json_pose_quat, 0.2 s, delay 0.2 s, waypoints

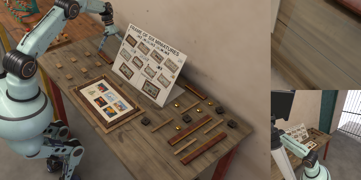R 592 96 24, 0 -44 -90, 1 90 -44, 142, tips 0 -109 127, 96 55 128, -95 55 129. Base. Camera -273 -1152 1075, 46 56 -69, 78 -63 1
{"arm": {"position": [0.592, 0.096, 0.024], "rotation": [0.000, 0.006, 0.974, -0.228], "gripper": 0.142, "thumb": [0.000, -0.109, 0.127], "index": [0.096, 0.055, 0.128], "middle": [-0.095, 0.055, 0.129]}, "base": [0.000, 0.000, 0.000]}

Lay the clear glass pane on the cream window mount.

{"arm": {"position": [0.591, 0.097, 0.026], "rotation": [0.003, 0.002, 0.968, -0.249], "thumb": [0.000, -0.090, 0.143], "index": [0.078, 0.045, 0.142], "middle": [-0.078, 0.045, 0.142]}, "base": [-0.001, -0.001, 0.001]}
